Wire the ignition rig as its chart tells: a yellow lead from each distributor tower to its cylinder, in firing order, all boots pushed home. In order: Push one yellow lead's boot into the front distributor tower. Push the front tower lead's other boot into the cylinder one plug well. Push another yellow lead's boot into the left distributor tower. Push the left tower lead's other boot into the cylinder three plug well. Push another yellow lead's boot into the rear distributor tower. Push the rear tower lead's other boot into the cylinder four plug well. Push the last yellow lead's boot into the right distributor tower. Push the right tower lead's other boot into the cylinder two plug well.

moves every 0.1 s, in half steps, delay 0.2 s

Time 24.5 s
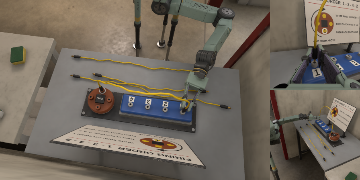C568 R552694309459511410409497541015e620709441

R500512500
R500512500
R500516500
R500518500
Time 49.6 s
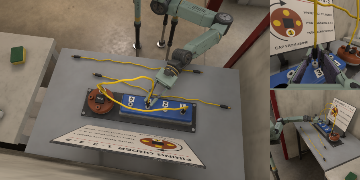C568 R513691315441516421420499560015e612701426

hold
hold
R500506500
R500510500
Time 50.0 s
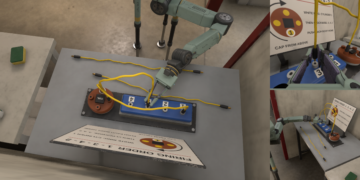C568 R513691315441516421420499560015e612701426

R500512500e501502502
R498512501
R498512501
R500512500
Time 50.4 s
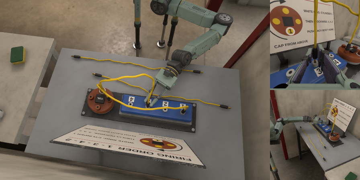C568 R513694315441516421420499560015e612702426

R502512499
R500512500
R500514500
R500516500
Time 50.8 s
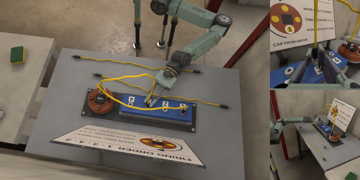C568 R513696315441515421420499560015e612705426

R500516500
R502516499
R502520499503500498500
R500524500
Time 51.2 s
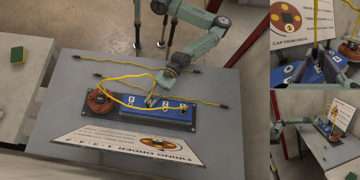C568 R513697315440514421420499560015e612708426

R500528500
R500528497
R500526497
hold
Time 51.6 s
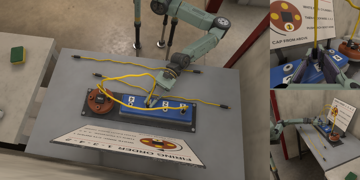C568 R513698315440514421420500560015e612710426

hold
R500518497
R499510498
R499502498
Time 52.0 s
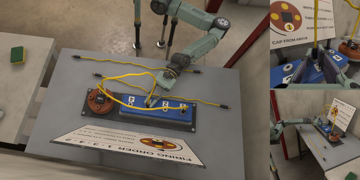C568 R513698315440514421420500560015e612710426

R500496500
R500496500e501484502
Re501490502
hold
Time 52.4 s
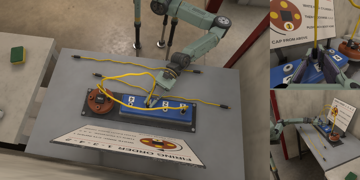C568 R513698315441517421420499560015e612707426

hold
hold
R500498500500500500518
R500500500
hold
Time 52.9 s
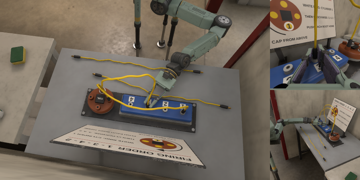C568 R513698315441517421420499560015e612706426

hold
hold
hold
R506498505
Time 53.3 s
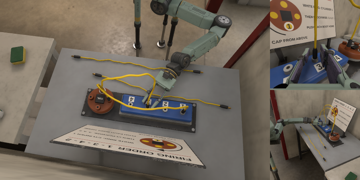C568 R513698315441517421420499560033e612706426

R509494513
R510486525502498503500
R504482537509496506500
R487476551520492511500e503486508
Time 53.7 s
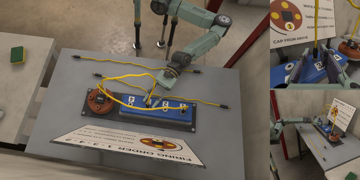C568 R514697317441517421420499560033e614706428

R465472561533486519500e494482492
R439472567546480527500e476472466
R417476570553478531500e460454447
R406484571556474531500e444440434
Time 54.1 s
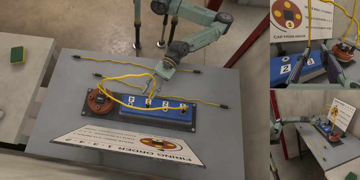C568 R510692328445525420417479551033e613703426

R405494567557472529500e432436431
R403512563559470525500e419432430
R407530555558470520500
R407542553557470519500
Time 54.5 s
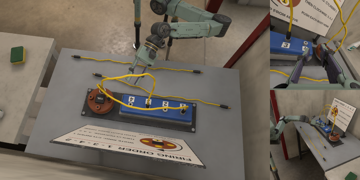C568 R490690343452545425419445518033e598689412

R408550550556468514500
R416550544556468510500
R421546541555466508500
R437538532552466505500
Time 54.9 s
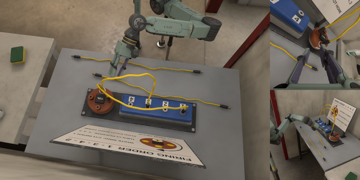C568 R470699354461569439427436474033e577681399

R450528526550466502500
R464522518549466497500
R470516513548464496500
R474514511547464494500
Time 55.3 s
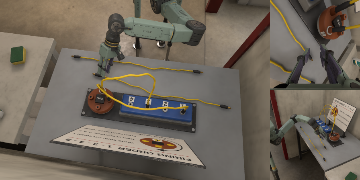C568 R457706360472588461441453434033e558678392

R474514511547466494500
R475512510543470495500
R481510508537474496500
R486506508525480497500
